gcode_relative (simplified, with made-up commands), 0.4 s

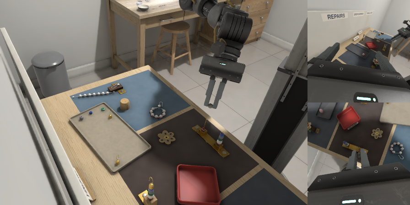R 356 -178 96, 59 17 -79, 27 -96 0, 12. L 604 259 214, 24 -94 -24, -97 -23 -7, 110. Base. Camera 842 -10 507, -61 -46 -65, -63 77 4

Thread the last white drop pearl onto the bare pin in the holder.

T1 G91 G1 X22.9 Y7.2 Z-4.7 A0.0 B0.0 C0.0 S0.0
